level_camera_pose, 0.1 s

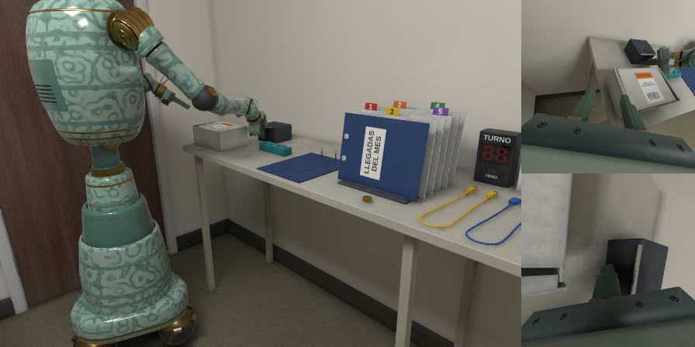R -7 405 1749, 25 75 61, 30 -66 69, 0. L -365 269 1859, 80 58 15, 26 -11 -96, 45. Base. Camera 437, -1 32 95, 100 5 0
R498601687525575561530434569000 L409567715580558515526489404045 B500500500

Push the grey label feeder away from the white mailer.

R499602688525575561530434569005 L409568715580558515526488404045
